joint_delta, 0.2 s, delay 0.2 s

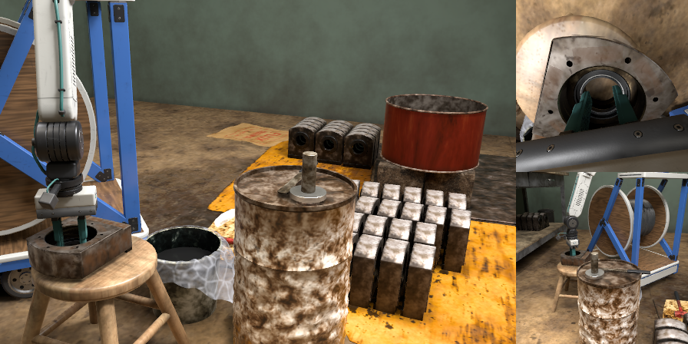R joints 102 96 64 1 20 -1, 112 -628 321, 0 0 -100, -98 20 -1, 33. Camera 68 -1653 807, 39 86 -32, 91 -41 2

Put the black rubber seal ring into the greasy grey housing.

R500505494498502501490
